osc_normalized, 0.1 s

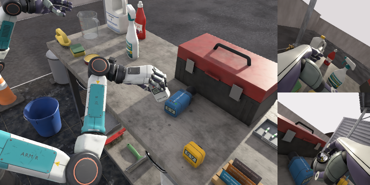R 628 -254 1050, 54 -31 -78, 56 -56 61, 47, tips 15 14 122, 21 76 123, 4 76 124, -13 71 119, -27 70 108. L 555 295 1189, 69 -62 -38, -67 -74 -2, 93, tips 15 10 122, 21 -103 119, 4 -105 123, -13 -106 119, -28 -102 98. Camera 194 -696 1553, 47 59 -66, 78 -62 -1

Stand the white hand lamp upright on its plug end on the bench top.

[0.030, 0.101, -0.011, -0.093, 0.038, 0.067, 0.32, 0.000, 0.000, 0.000, 0.000, 0.000, 0.000, 0.000, 0.000, 0.000, 0.000, 0.000, 0.000, 0.000, 0.000, 0.000, 0.000, 0.000, 0.000, 0.000, 0.000, 0.000, -1.00, 0.000, 0.000, 0.000, 0.000, 0.000, 0.000, 0.000, 0.000, 0.000, 0.000, 0.000, 0.000, 0.000, 0.000, 0.000]
